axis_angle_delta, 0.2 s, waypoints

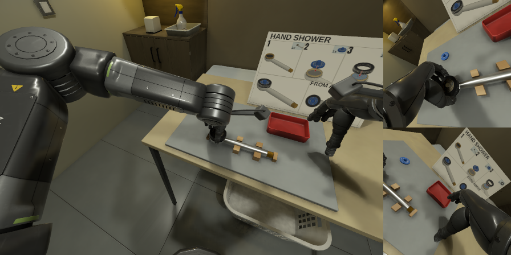R 490 -232 140, 0 0 -100, 100 0 0, 96, tips 15 -12 123, 21 106 124, 4 106 125, -13 107 122, -28 104 102. L 520 28 51, 0 -1 -100, -100 -8 0, 52, tips 15 -13 124, 21 -80 125, 4 -79 125, -12 -73 122, -27 -75 109. Base. Camera 171 20 430, 67 20 -71, 23 -97 -4

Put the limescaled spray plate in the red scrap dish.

right position: 0.0 -0.1 0.0; rotation: -0.19 0.97 0.12 0.1; thumb: 0.0 0.0 0.0; index: 0.0 0.0 0.0; ring: 0.0 0.0 0.0
left position: 0.1 -0.1 0.1; rotation: 0.02 0.01 1.00 29.1; gripper: 3.8; thumb: 0.3 -2.6 -0.5; index: -0.1 1.5 -0.2; middle: 0.0 0.8 -0.2; ring: 0.0 0.0 0.0; little: 0.0 0.0 0.0
base: 0.0 0.0 0.0
